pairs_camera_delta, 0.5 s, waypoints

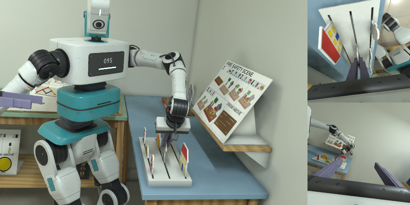R -361 -2 895, 98 12 16, 15 10 -98, 128. L 50 173 1262, -16 60 79, -99 -5 -16, 8. Base. Camera 639, 9 -95 -29

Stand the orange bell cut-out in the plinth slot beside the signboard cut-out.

R: position x=+0 y=+0 z=+0 rotation rx=+0.0 ry=+0.1 rz=+0.0 | L: position x=+1 y=-11 z=-4 grip=-8 | base forward=+0 left=+0 turn_left=+0.0
